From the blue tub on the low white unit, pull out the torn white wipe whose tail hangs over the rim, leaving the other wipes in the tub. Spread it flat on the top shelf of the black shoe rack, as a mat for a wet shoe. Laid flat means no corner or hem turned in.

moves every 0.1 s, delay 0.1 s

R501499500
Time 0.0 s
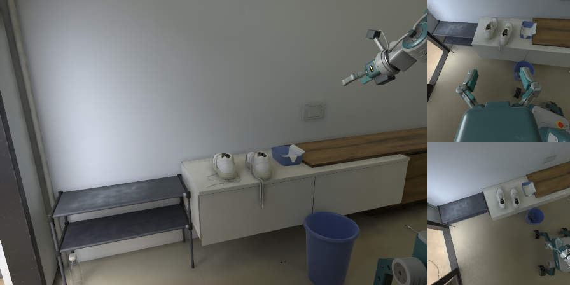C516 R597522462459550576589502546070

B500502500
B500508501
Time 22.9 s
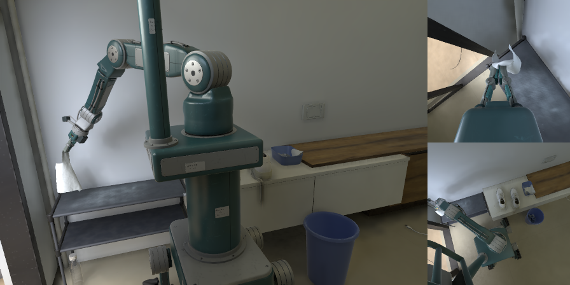C516 R334594555435576497526526593000

hold
hold
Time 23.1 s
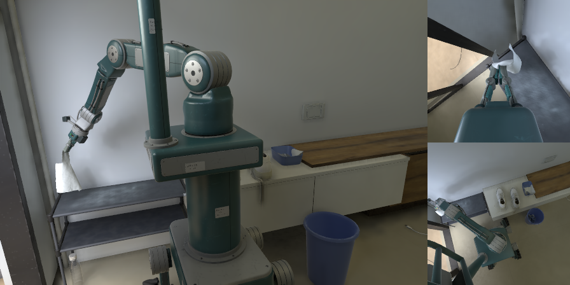C516 R334594555435576497526526593000

hold
hold
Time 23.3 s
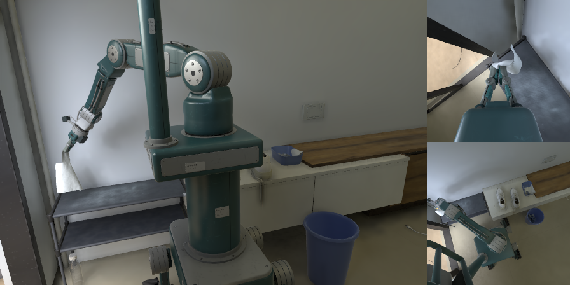C516 R334594555435576497526526593000

hold
hold
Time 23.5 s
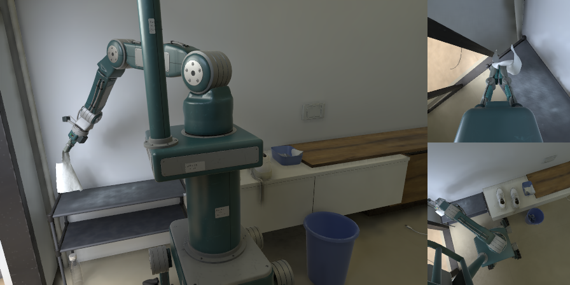C516 R334594555435576497526526593000

hold
hold
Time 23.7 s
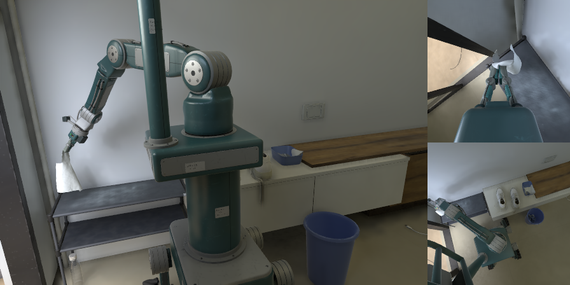C516 R334594555435576497526526593000

hold
hold
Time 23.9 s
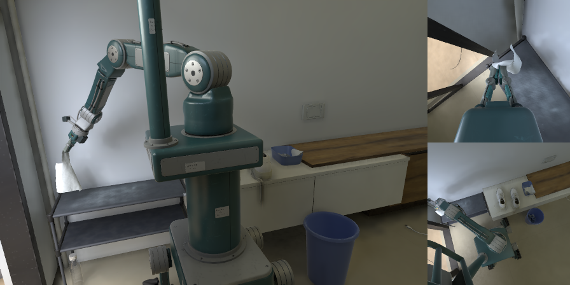C516 R334594555435576497526526593000

hold
hold
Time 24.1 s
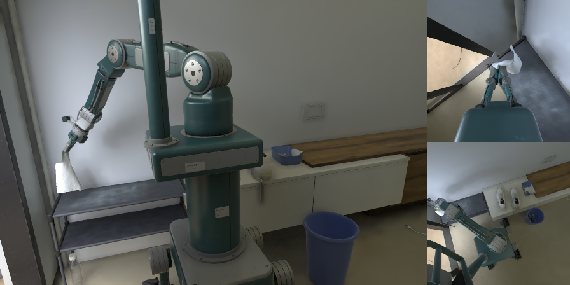C516 R334594555435576497526526593000

hold
hold
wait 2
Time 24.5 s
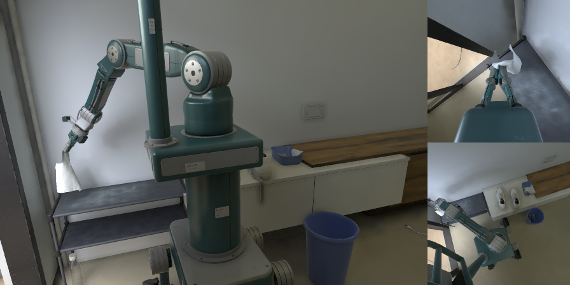C516 R334594555435576497526526593000

hold
hold
hold
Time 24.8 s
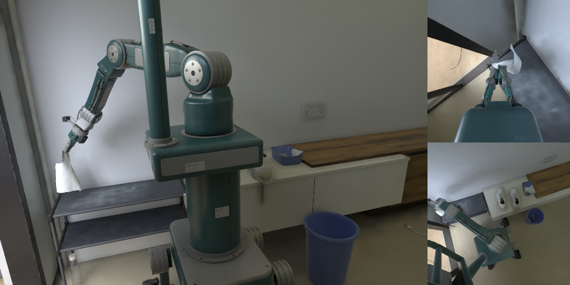C516 R334594555435576497526526593000

hold
R510502502499498497500
R520506505498495494500
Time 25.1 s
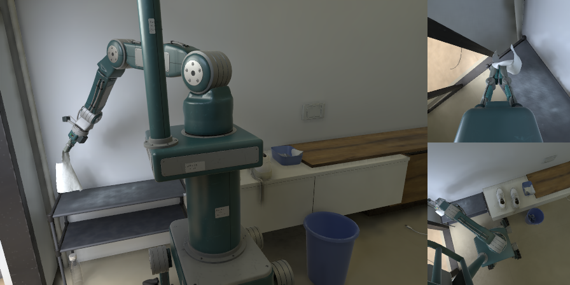C516 R334594555435576497526526593000

R529512508498495494500
R534519509497497496500
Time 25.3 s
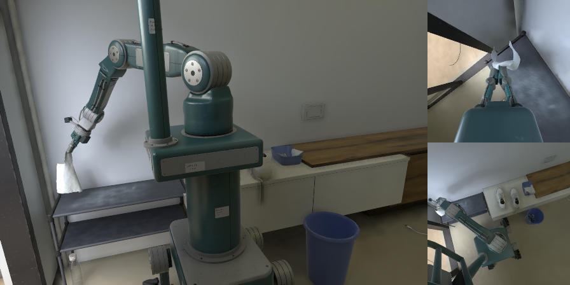C516 R339596556440579492523526594000

R537525510496499499500
R538527510496500501500
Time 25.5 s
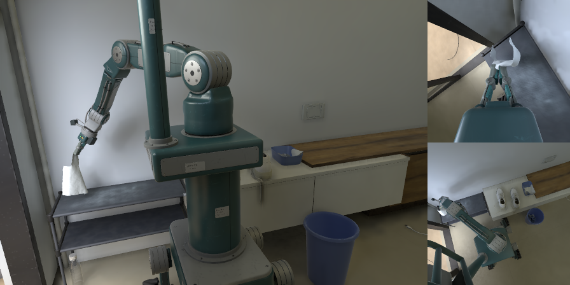C516 R347602558442581489522528593000

R538527510496500502500
R539527510496501502500
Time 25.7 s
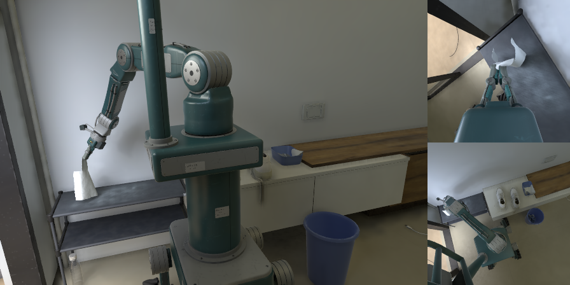C516 R355608561441580487522531592000

R540525512496501503500
R540522513496501503500
